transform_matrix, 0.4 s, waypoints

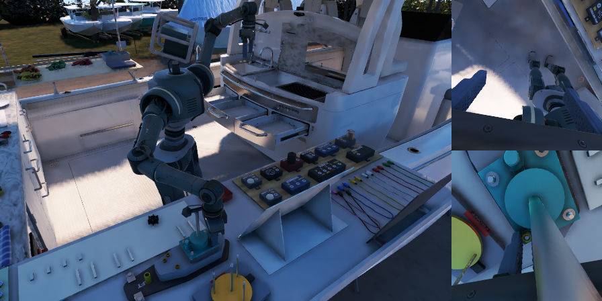R 427 -593 91, 0 0 -100, -58 81 0, 14. L 312 276 536, 0 0 -100, 0 -100 0, 110. Base. Camera 689 -1257 865, -27 82 -51, 95 31 0
right matrix: -0.812 -0.584 -0.003 0.427 -0.584 0.812 -0.001 -0.593 0.003 0.001 -1.000 0.091; gripper: 0.014
left matrix: 1.000 0.000 0.000 0.312 0.000 -1.000 -0.001 0.276 0.000 0.001 -1.000 0.536; gripper: 0.110
base: 0.000 0.000 0.000

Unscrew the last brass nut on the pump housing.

right matrix: -0.764 -0.646 -0.003 0.426 -0.646 0.764 -0.001 -0.593 0.003 0.001 -1.000 0.091; gripper: 0.028
left matrix: 1.000 0.000 0.000 0.312 0.000 -1.000 0.000 0.276 0.000 0.000 -1.000 0.536
